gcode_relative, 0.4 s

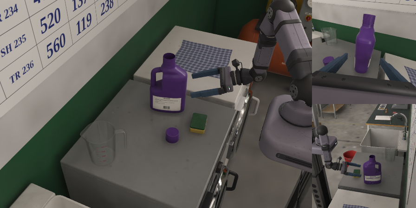R 485 -177 140, 91 29 -31, 30 -95 0, 128. Camera 162 959 1053, 31 -69 -66, -91 -41 1

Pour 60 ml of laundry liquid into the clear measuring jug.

G91 G1 X25.2 Y8.4 Z-6.4 A0.6 B-2.6 C0.0 S127.6
